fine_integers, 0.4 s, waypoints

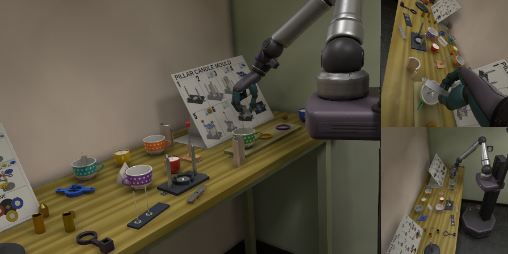R 401 -205 155, 0 0 -100, 88 48 0, 14, tips 14 32 124, 23 61 125, 7 61 125, -10 43 56, -22 42 51. Base. Camera -2 1327 590, 36 -89 -29, -93 -35 -10
40083,-20521,15464,16053,26991,-11,1400,1441,3241,12396,2298,6135,12493,662,6148,12452,-1038,4304,5598,-2198,4156,5090,0,0,0

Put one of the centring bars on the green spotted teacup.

41490,-19667,14410,15106,27544,-7,124,1518,4480,12002,2295,5440,12237,556,5681,12335,-981,4180,5603,-2120,4072,5172,-5,53,0
